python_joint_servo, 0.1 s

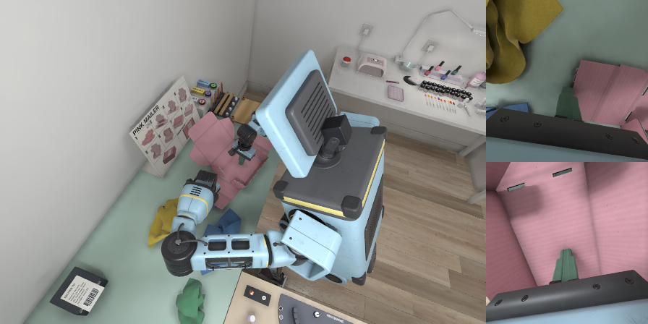R joints 100 34 -88 109 74 -82 -12, 453 -101 15, 0 10 -100, 100 -5 0, 0. L joints 118 41 -108 112 83 -74 70, 451 179 26, -1 0 -100, -4 -100 0, 0. Torso joints 385. Base. Camera 145 529 1037, 24 -51 -82, -85 -52 8
right.servo_j([1.746, 0.586, -1.528, 1.894, 1.298, -1.431, -0.211])
right.gripper.move(0.000)
left.servo_j([2.060, 0.718, -1.881, 1.962, 1.449, -1.285, 1.226])
left.gripper.move(0.000)
torso.move(0.385)
base.move(0.000, 0.000, 0.000)

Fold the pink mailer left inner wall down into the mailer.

right.servo_j([1.723, 0.588, -1.539, 1.878, 1.283, -1.403, -0.224])
left.servo_j([2.076, 0.715, -1.849, 1.965, 1.489, -1.291, 1.213])
